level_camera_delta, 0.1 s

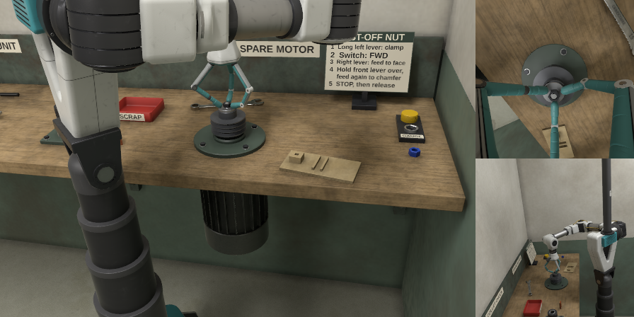R -58 516 1099, -1 100 0, 94 1 33, 27, tips 0 -20 168, 17 10 167, -17 10 168. Base. Camera 598, -3 51 86, 100 6 0

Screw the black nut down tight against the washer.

R499500500500424500499i500500500m500500500 B500500500
